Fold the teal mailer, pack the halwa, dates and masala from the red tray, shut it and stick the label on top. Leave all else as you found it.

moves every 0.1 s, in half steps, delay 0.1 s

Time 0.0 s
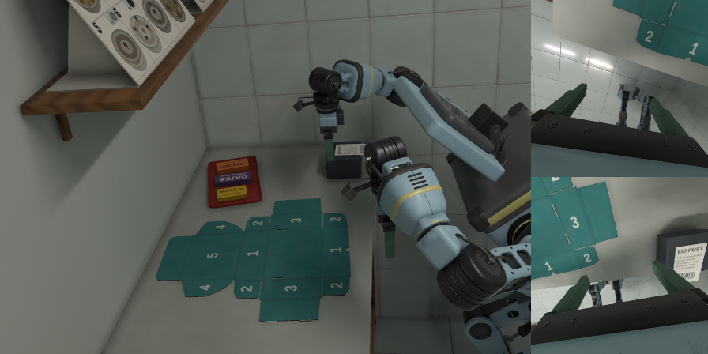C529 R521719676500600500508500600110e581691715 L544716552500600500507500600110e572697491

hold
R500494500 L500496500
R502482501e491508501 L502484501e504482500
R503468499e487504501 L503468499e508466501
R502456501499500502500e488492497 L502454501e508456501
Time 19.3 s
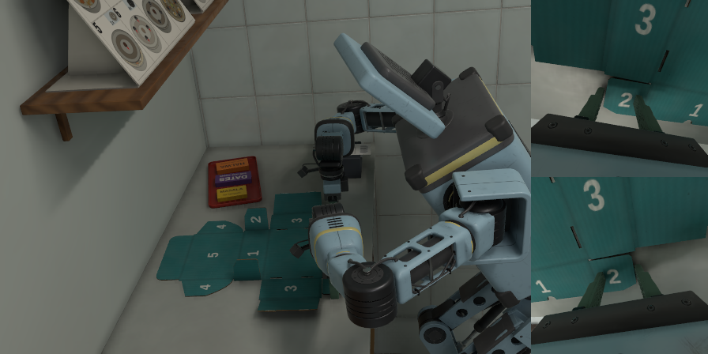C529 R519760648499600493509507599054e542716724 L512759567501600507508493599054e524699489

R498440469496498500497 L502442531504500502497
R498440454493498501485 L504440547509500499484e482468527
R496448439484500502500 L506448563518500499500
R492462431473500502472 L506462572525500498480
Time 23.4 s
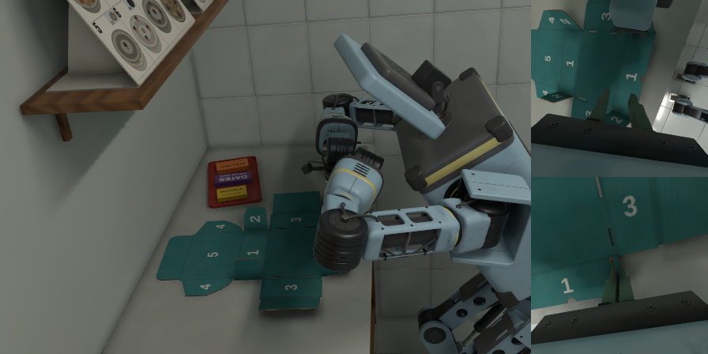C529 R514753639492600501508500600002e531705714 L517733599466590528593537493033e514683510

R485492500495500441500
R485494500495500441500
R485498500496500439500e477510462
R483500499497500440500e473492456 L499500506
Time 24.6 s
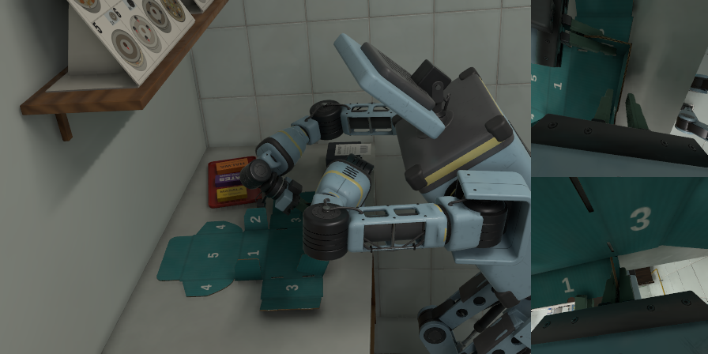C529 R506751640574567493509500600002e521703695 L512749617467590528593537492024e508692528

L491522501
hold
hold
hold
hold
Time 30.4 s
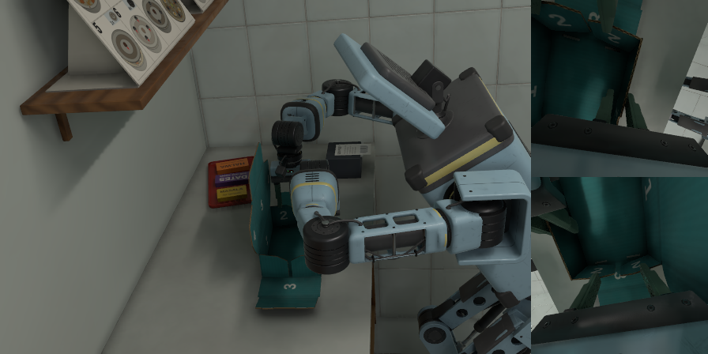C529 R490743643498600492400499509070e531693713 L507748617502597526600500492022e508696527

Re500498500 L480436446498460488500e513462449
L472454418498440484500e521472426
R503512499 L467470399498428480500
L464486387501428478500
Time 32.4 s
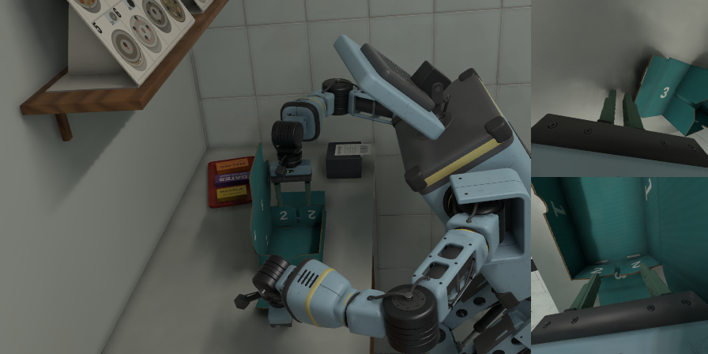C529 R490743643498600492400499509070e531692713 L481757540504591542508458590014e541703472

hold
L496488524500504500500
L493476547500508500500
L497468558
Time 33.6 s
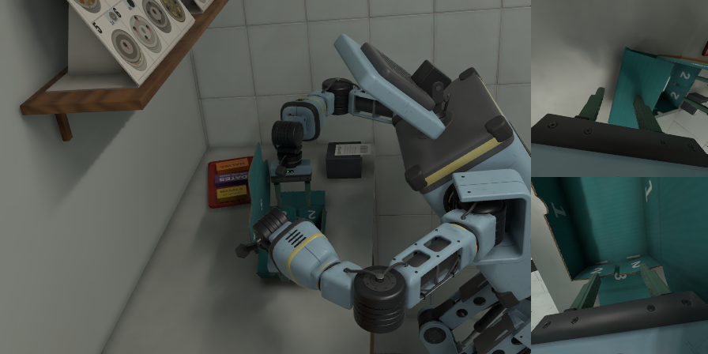C529 R490743643498600492400499509070e531692713 L483741571506585552510448585059e528699483

L508502569502500501493e472496536
L502514555480500511500e464478550
L498524540461498520497
L492528525450496531500
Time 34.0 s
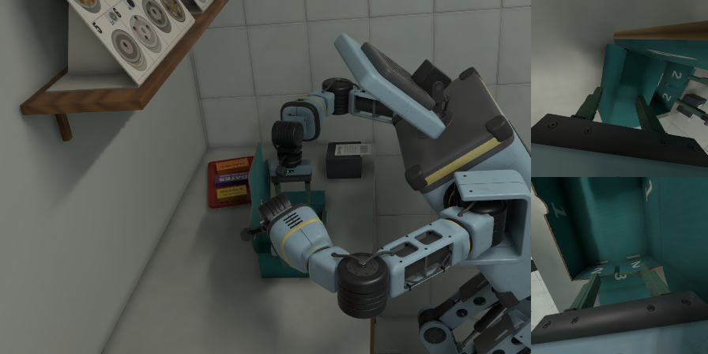C529 R490743643498600492400499509069e531692713 L485742585502589546512454588056e522697491

L486532512446494540492
L482534501454490548500
L479534493462486553480
L481534483468486545500e484480548
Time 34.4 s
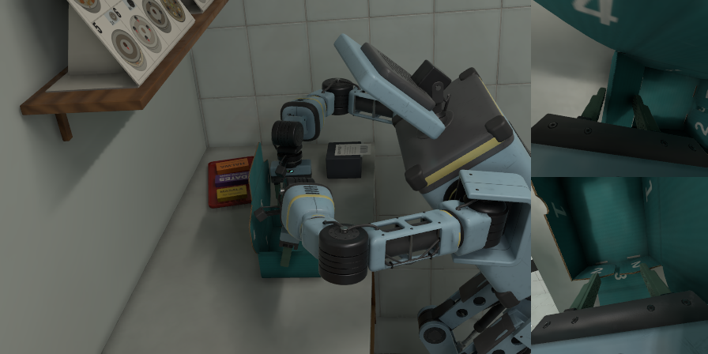C529 R490743643498600491400499509069e531692713 L481749586466594508513497599034e514687508

L485532478473488532500
L488526477481498518500
L491520481491508507494
R503512499501500498500 L493516486
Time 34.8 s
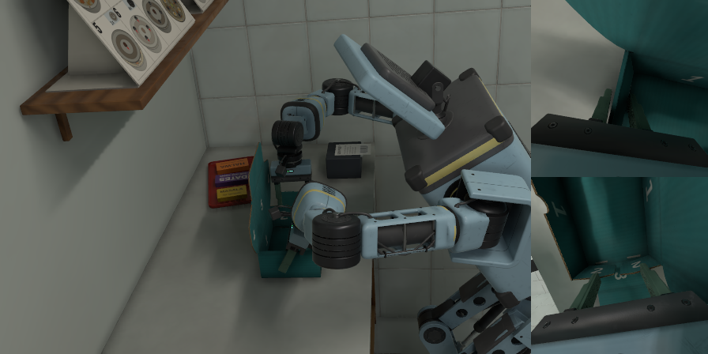C529 R490742643499600491400499509070e531692713 L479753584451587496511511599024e512686512

L496516489498502499490
L496514494
R500512500 L497514497497500501500
L496514498
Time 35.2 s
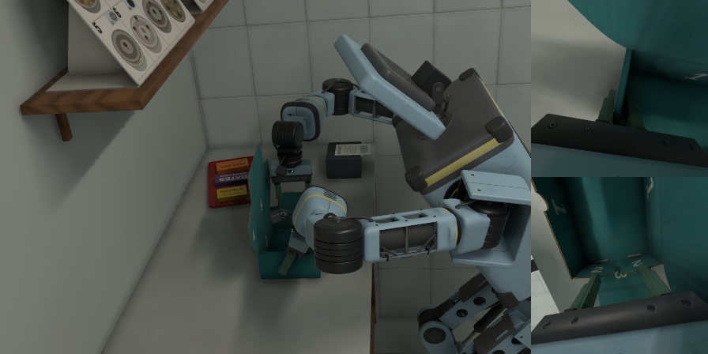C529 R491743643499600491400499509069e531692713 L479754583451587497512510599017e513686511

hold
L496512498496498498496
hold
L498512499
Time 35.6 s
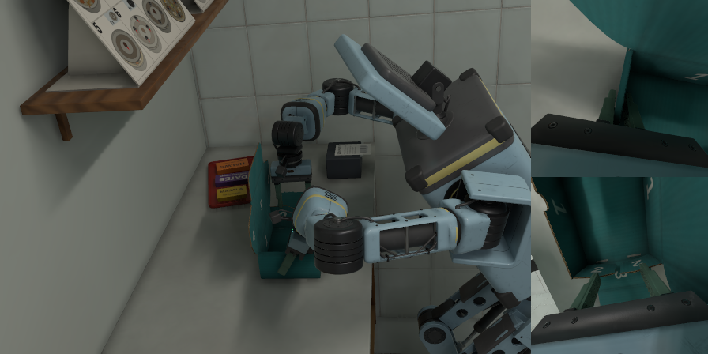C529 R491743643499600491400500509069e531692713 L479754583450587497512510599015e513687511

hold
L498512499496500498496
L497512501496500498508
L497512501496498498490
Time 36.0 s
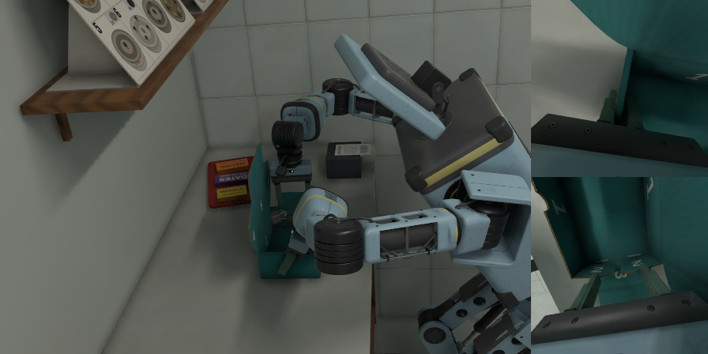C529 R491743643499600491400500509069e531692713 L479754582450587497513510599014e513687511

L497512501496498498508
L498510499
L497508497492498499490
L498506499496500498497
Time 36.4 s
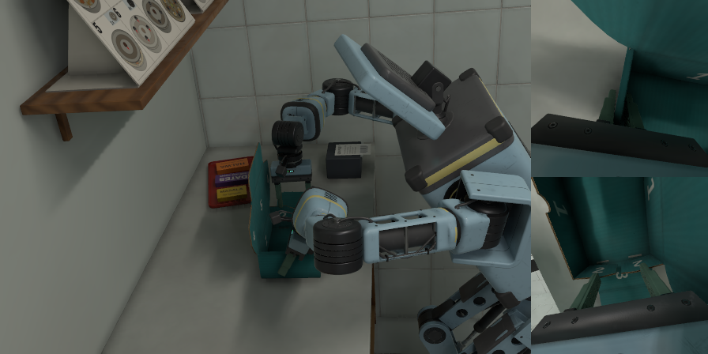C529 R491743643499600491400500509070e531692713 L479755583450587497512511599015e512687511

L498506499496500498493
hold
hold
L497516497493498501500
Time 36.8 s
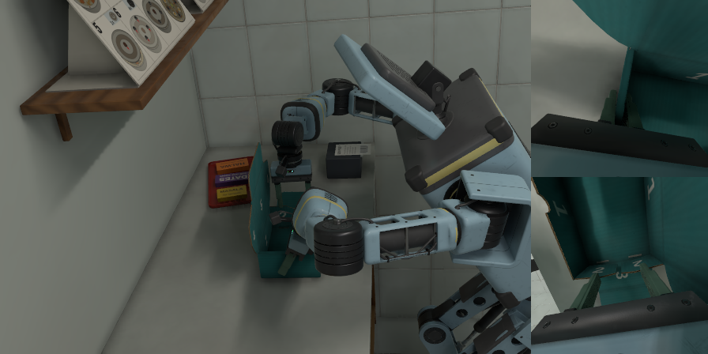C529 R491743643499600491400500509070e531692713 L479755583450587499513509599012e513687510

L495524496492498503500
R497502501 L497502501500500500500
hold
L498502499494500499503
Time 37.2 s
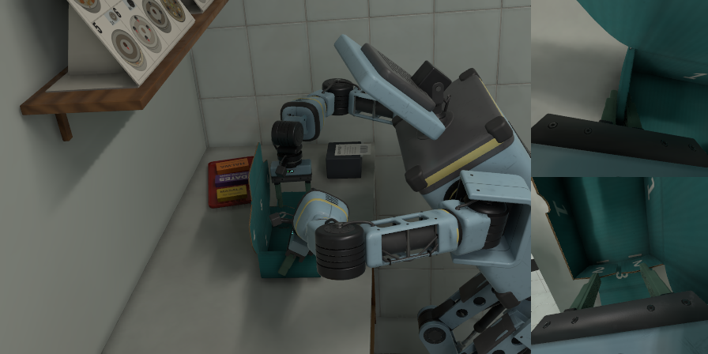C529 R490742643499600491400500509070e531692713 L479755583450587503513505599010e513688508

hold
L498502499494498499500
hold
L497508497493498501500
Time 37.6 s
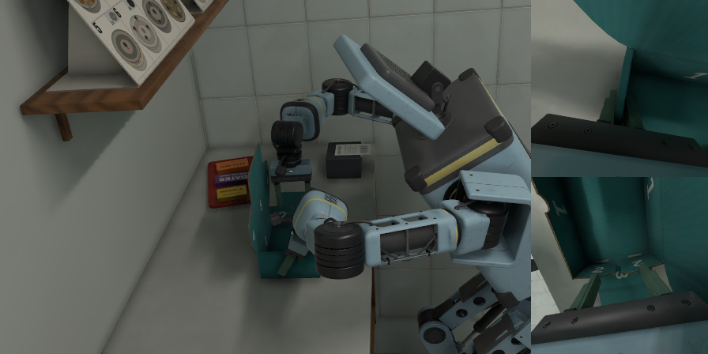C529 R490742643499600492400500509070e531692713 L479755583450587500513507599014e513688509

L497520492488498503500
L497530492488498502500
L498538495
L498542495496498500497
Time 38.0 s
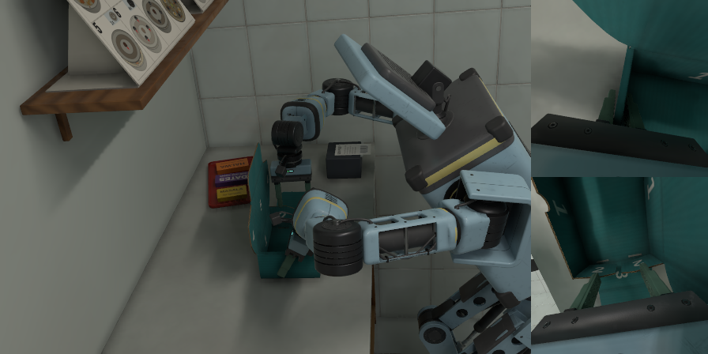C529 R491742643499600492400500509069e530692713 L478756583449586496512512599016e512688511

L498544495
L498542495496500500500
L496542494495500502510
hold
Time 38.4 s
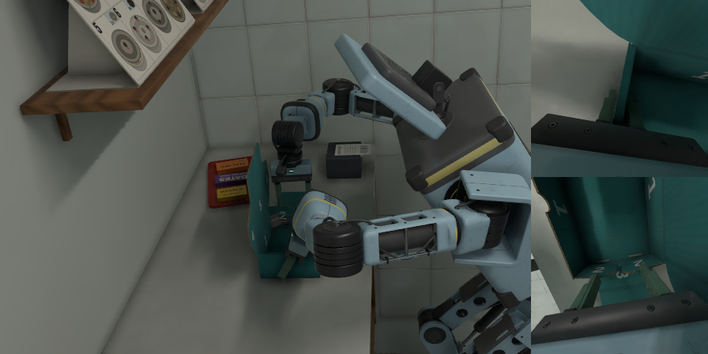C529 R491742643499600492400500509069e530692713 L479757582450587496512512599016e512689511

hold
hold
hold
hold
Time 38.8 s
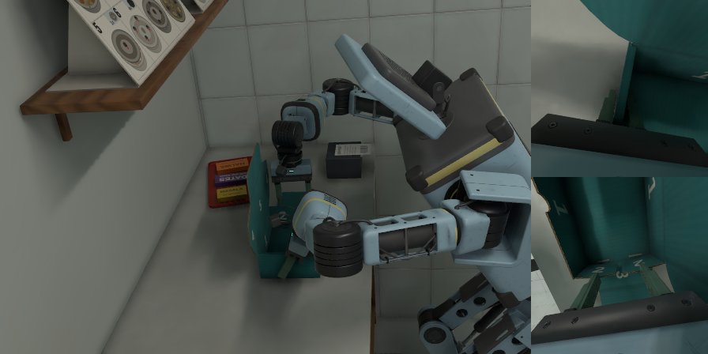C529 R491742643499600492400500509069e530692713 L479757582451587496512512599020e512689511

hold
hold
R498502499500500500490 L493534497
R499484502 L493528497e496510509
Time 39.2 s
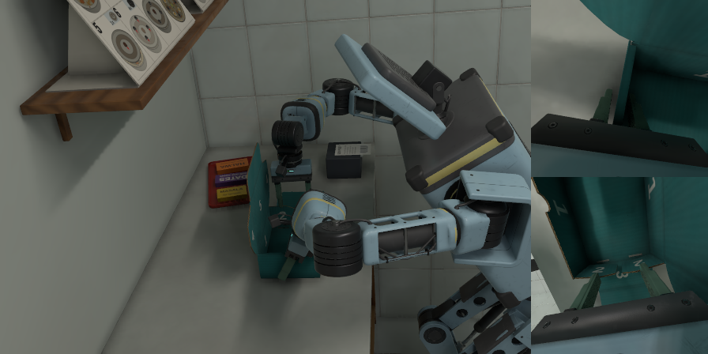C529 R491742643499600492400500509067e530692713 L479758582452588495512513598026e512689512

R497452507498502499490 L493522497e498502506
R500442520493522497500 L493516497
R507456535484550491490 L493510497
R512476549477568488500 L494508498
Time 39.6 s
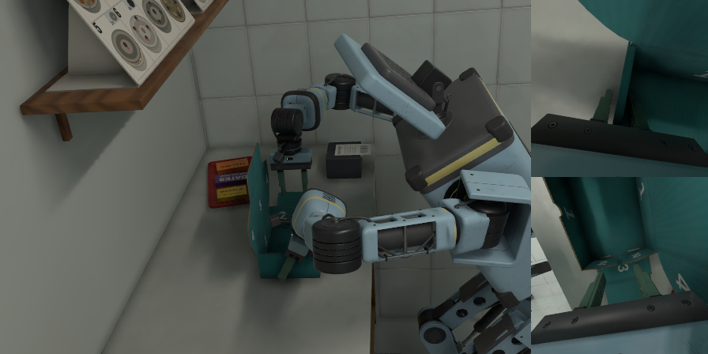C529 R492733646499599488402502520043e532689715 L479757582451587494512513598026e512688512

R512482553475574487491
R512492559478576484500e564506564
R510504563481576483493
R509520569483574480500
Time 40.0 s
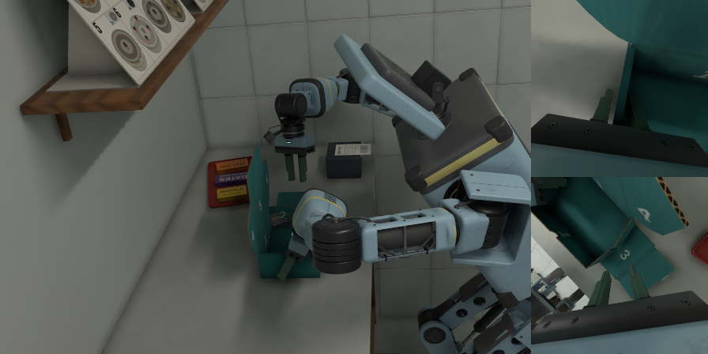C529 R495730658498596471428518567025e544691728 L479757582450586494512514598026e512688512

R508534577485572474493
R506546583486572472500
R504552582486574472497
R502558571489564476500e557516529
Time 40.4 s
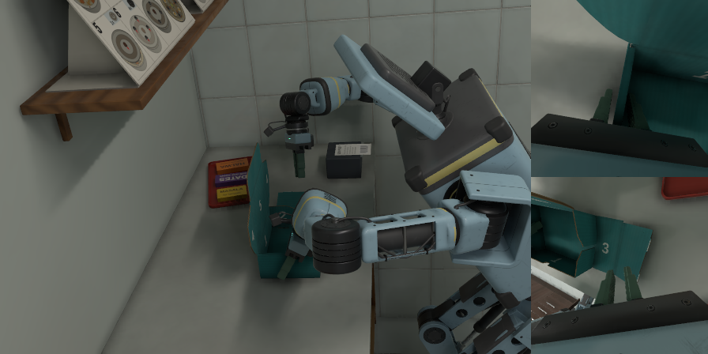C529 R497738675496592462478537590014e559696738 L479757582450586494512514598026e512688512

R501566553491548481500
R499568528494530489500 L496512498
R498566510
R498552499
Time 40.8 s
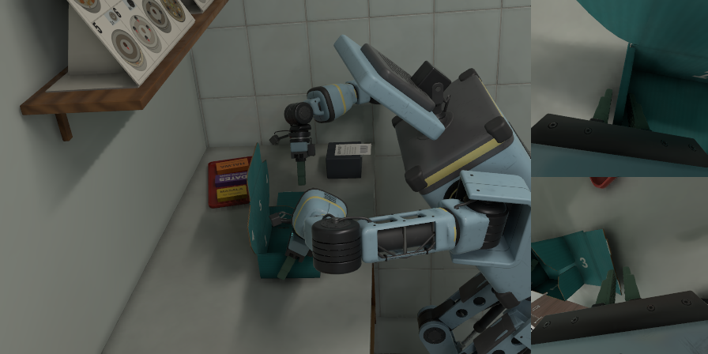C529 R497752684494590457512543589014e568700743 L479757582450586494512514598026e512688512

R499536497
R499520497
hold
hold
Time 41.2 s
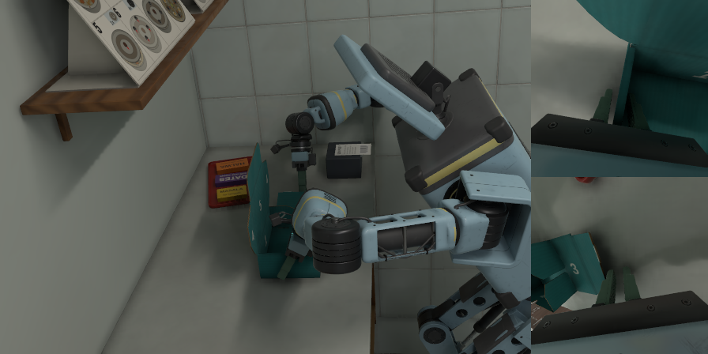C529 R497758684494590457512543590014e568702742 L479757582450586494512514598026e512688512

hold
R498500499501500498500
R498498495
R492486477
R488474458
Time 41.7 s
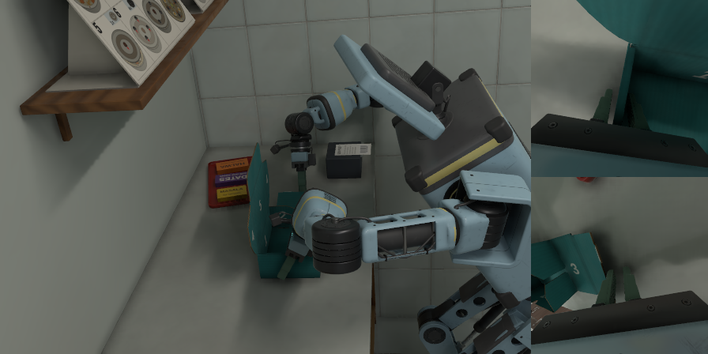C529 R497757682495591458512542590014e566702742 L479757582450586494512514598026e512688512

R487466444
R490466441500498500507e464484482
R493470436e466484483
R492474431496500500519e465490481
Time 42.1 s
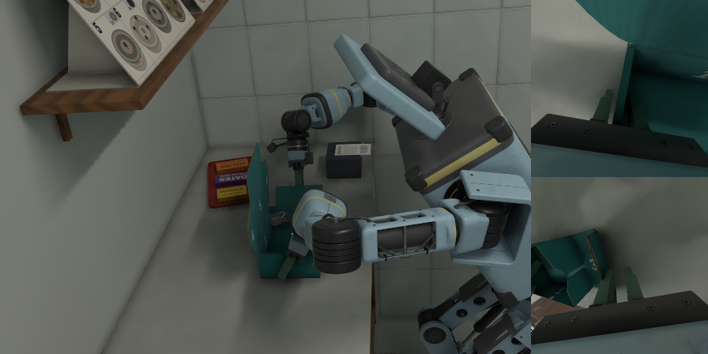C529 R495750672495591458511542590021e561700739 L479757582450586494512514598026e512688512

R491468429488500502500e470494483
R491460429484500502522
R491464424482500501500
R491476420482500501513
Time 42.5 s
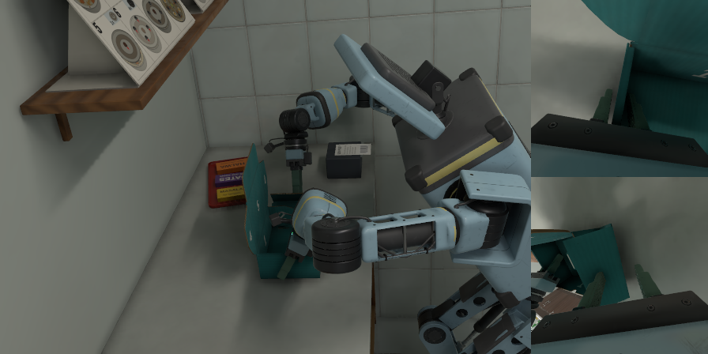C529 R493742655493586449511551585057e552698734 L479757582450586494512514598026e512688512

R491492424
R490504433502500501493e456490466
R487516449524500506500
R486524466546502513493
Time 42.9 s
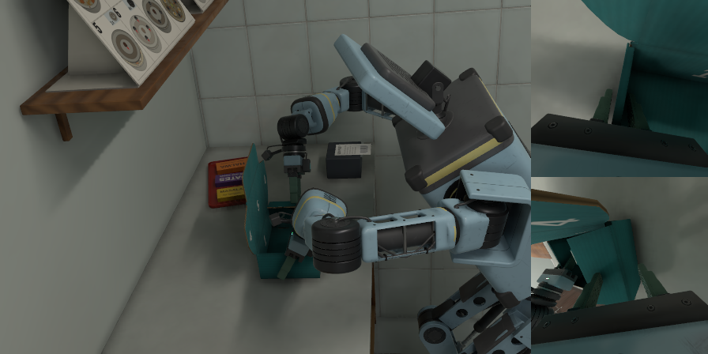C529 R491741641493585448510553584059e546698729 L479757582450586494512514598026e512688512

R486530481559506519500
R483532493561508526491
R482536506557510535500
R483538514550512541481
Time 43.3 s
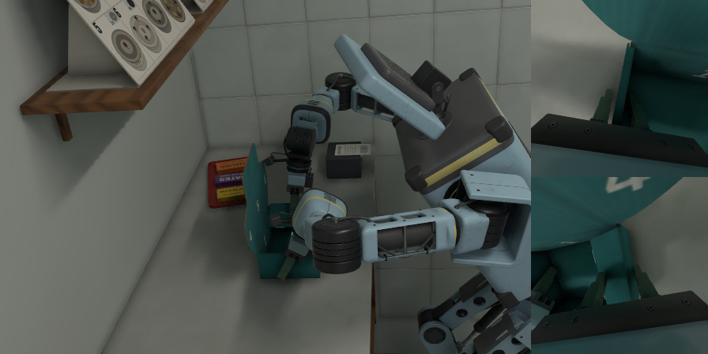C529 R488747638476596487509515598047e533690716 L479757582450586494512514598026e512688512

R486536522542514535500
R491530527531512524492e479494463
R493524525519502510500e492496483
R493520521510492502496
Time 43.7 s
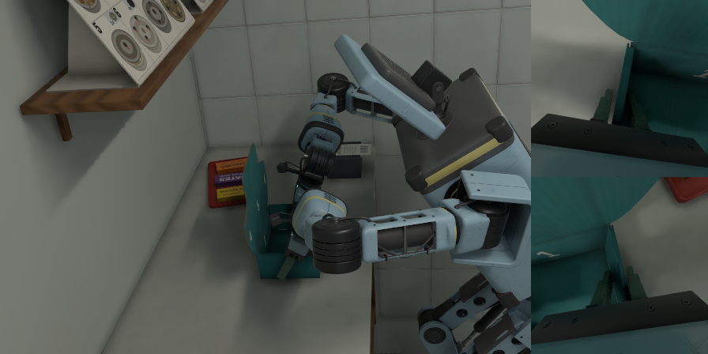C529 R486753641455588515516491598026e527686706 L479757582450586494512514598026e512688513

R496516515504492500500
R496514509504498502491
R497514507
R497514507503502499495
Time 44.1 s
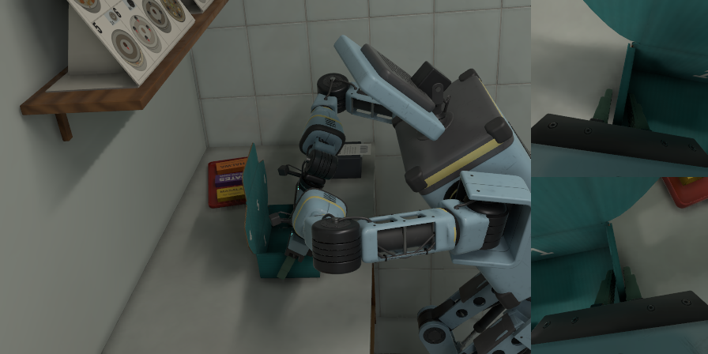C529 R486755643453587515512489599017e527687706 L478757582450586494512514598026e512688513

hold
R496512505
R496512505503500499493
R496512505503500499493
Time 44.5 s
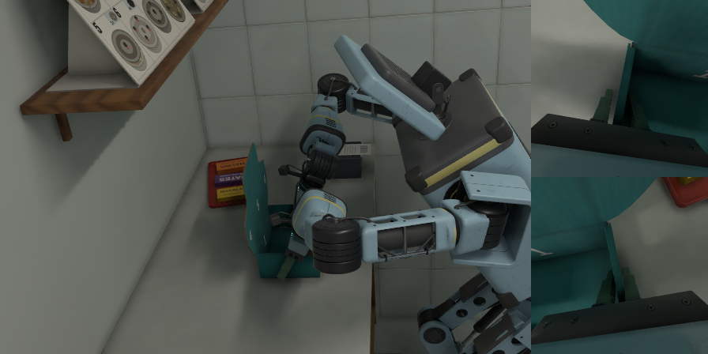C529 R486755643453587515512490599013e527687707 L478757582450586494512514598026e512688513

hold
hold
hold
hold
R498502499500500500500 L498502499500500500500
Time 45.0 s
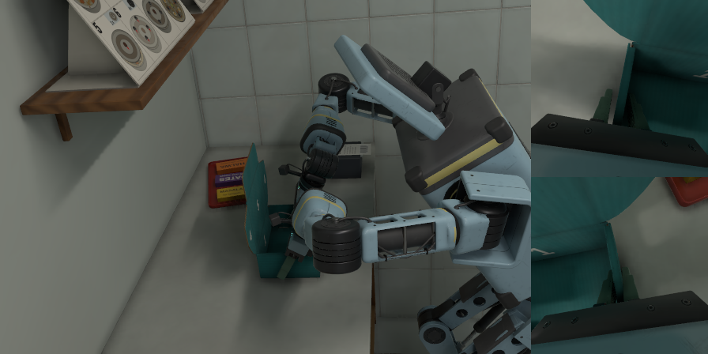C529 R486755643452587512511493599012e528688708 L478757582450586494512514598026e512688512

hold
R497502501504500500504
hold
R499504502507502499500
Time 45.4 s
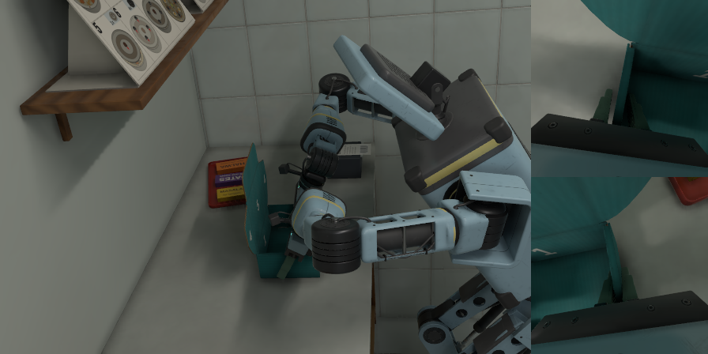C529 R486755643452587509510495599014e529688709 L478757582450587494512514598026e512688513

R499502502
R498504504
R498514510511502500497
R496528514517504501500
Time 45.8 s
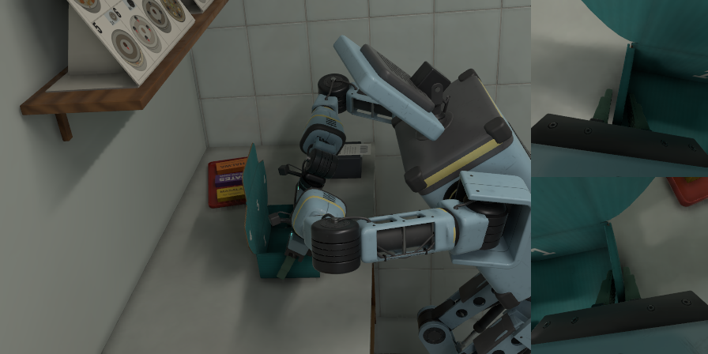C529 R486755643452587512511493599015e528688708 L478757582450586493512514598026e512688513

R498534514513504499500
R499542513
R499546513
R499548513
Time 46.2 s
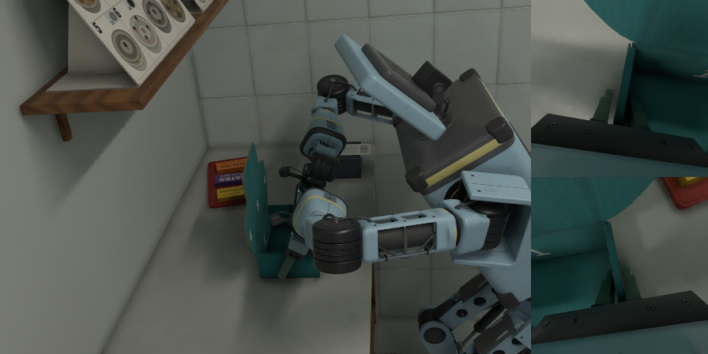C529 R485756643451586517512488599016e527688706 L479756582450586493511514598026e512688513

R497548512
R497544512507502499510
hold
hold
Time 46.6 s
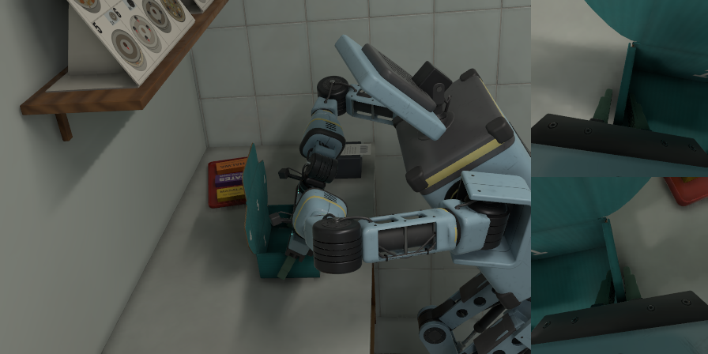C529 R486757644453587517513488598022e527689706 L479756582450586493512514598026e512688513

hold
hold
R492536508
R492532508
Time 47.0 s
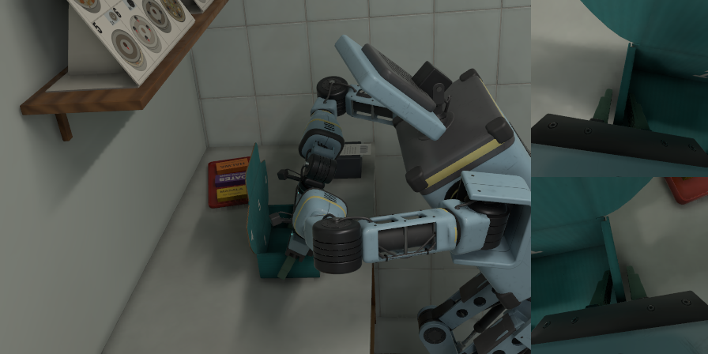C529 R486758644455588518513486598027e526689706 L479756582450586494512514598026e512688513

R492526508
R492520508e498502499
R493514506
R491510505
R493510506
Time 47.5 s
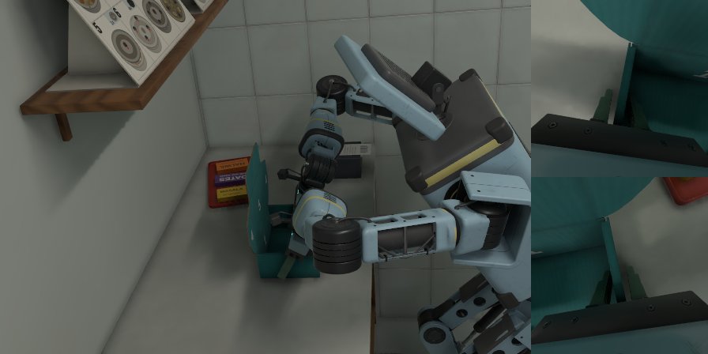C529 R486757644455587519513485598027e526688705 L479757582450586494512514598026e512688513

hold
R494512504
hold
R495508502499500502506 L497498501503500499507
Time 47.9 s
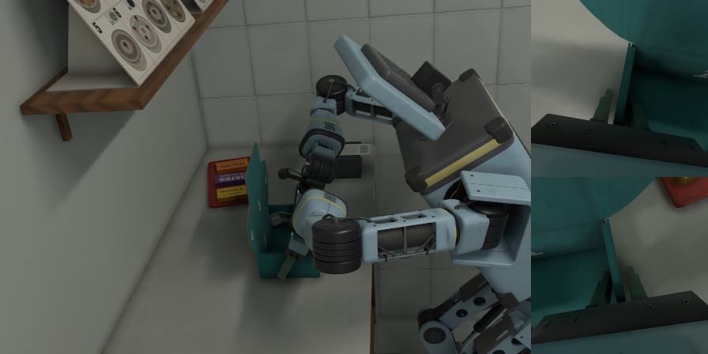C529 R486757644454586520513485598027e526688705 L479756582450586494512514598026e512688513

R496482500493500497500 L498470504509498493500
R497452497485500494504 L500436504517498486504
R507420494482500490500e524462525 L509410499518498484500e523462462
R518408499486502487513e527454524 L521406487512498483510e526454465
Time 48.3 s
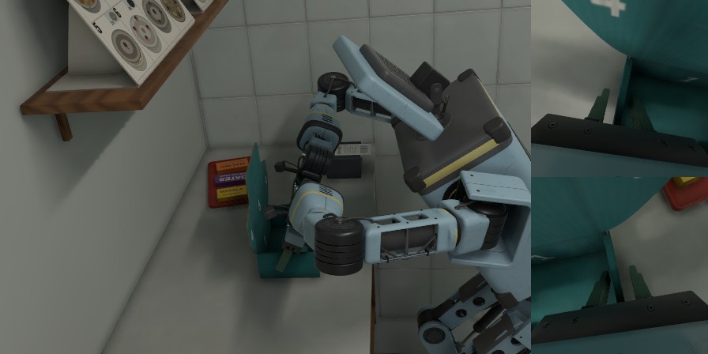C529 R485750644457589514513491599035e528686708 L479747583456590500511505599036e513686509

R529412523491504492500e538458538 L530420450507498490500
R538426553495508496519 L537440414503498497510
R549438580497510501500 L543454390
R557450596500514504524 L544462382500498500510
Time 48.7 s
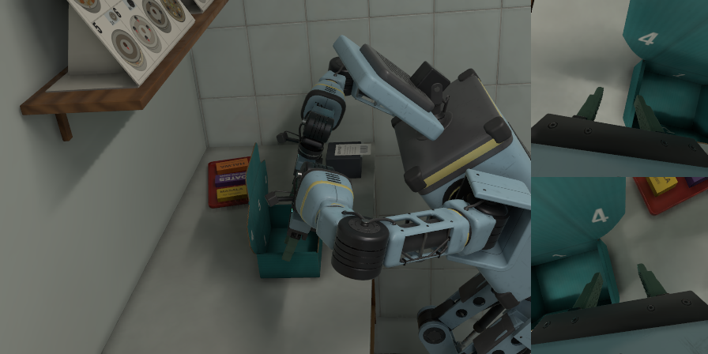C529 R492732651462592510517497599066e536677716 L486731570461592505510499599056e522678496

R559456606502514505500 L542464381499496502500
R558458603502514505519e598504575 L541466383499496502508e602514409
R553462595502514505500e595510562 L539468393
R544468580502512505505e584514549 L535474408497498501500
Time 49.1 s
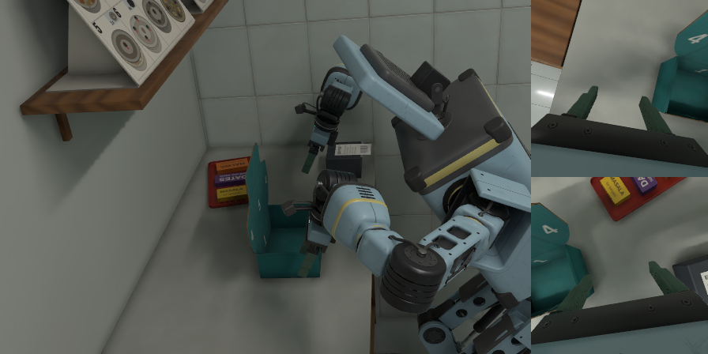C529 R505723673459590514526497596100e556677733 L495723545460591504508499600074e542681474

R530480556503508503500 L524482434497498501500
R518488534 L513490460
R506494516 L503498482
R500498504500502500500 L501500494500498500503
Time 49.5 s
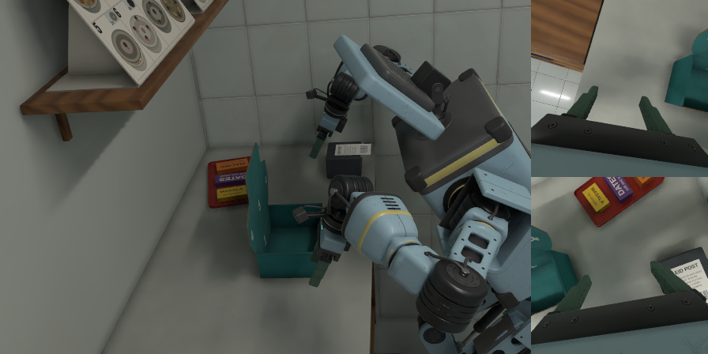C529 R511718683457589517531497595104e570680741 L500720533459591503508500600074e556685464

hold
hold
hold
hold
B500500504
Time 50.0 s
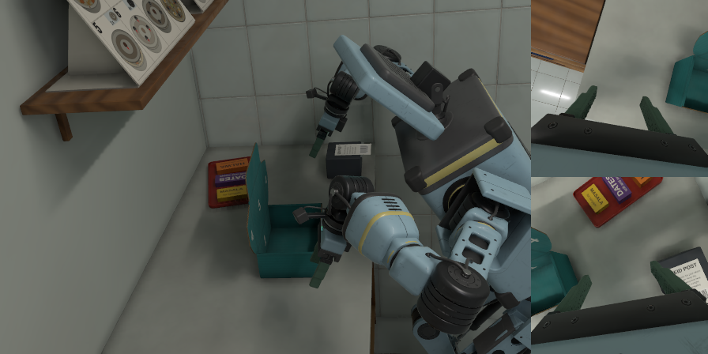C529 R511718683457589517532497595104e570680741 L500720532459591503507500600077e557685464

B500499515
B499498530
B499497546
L500500500 B499497558
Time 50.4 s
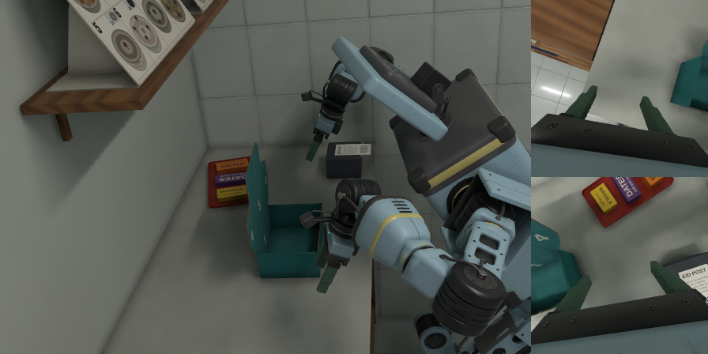C529 R505718675456589513524497597104e559680738 L506720524459591500499500600077e569685460

B498496566
B498496570
B498496570
B499496565
